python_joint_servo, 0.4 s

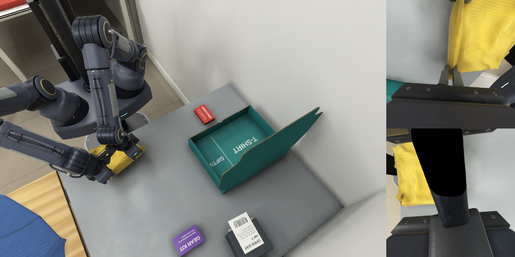R joints 13 40 29 108 -33 46 -67, 429 -98 67, -6 25 -97, 97 23 0, 7. L joints -54 53 -29 100 -6 53 -40, 398 29 67, -6 25 -97, -97 -24 0, 8. Torso joints 443. Base. Camera 887 -8 985, -43 27 -86, 53 85 0
right.servo_j([0.234, 0.697, 0.511, 1.877, -0.582, 0.803, -1.168])
right.gripper.move(0.007)
left.servo_j([-0.944, 0.917, -0.508, 1.745, -0.096, 0.933, -0.701])
left.gripper.move(0.008)
torso.move(0.443)
base.move(0.000, 0.000, 0.000)

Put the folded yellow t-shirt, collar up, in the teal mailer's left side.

right.servo_j([0.252, 0.589, 0.570, 1.903, -0.511, 0.879, -1.188])
right.gripper.move(0.006)
left.servo_j([-1.018, 0.828, -0.540, 1.760, -0.093, 1.025, -0.695])
left.gripper.move(0.007)
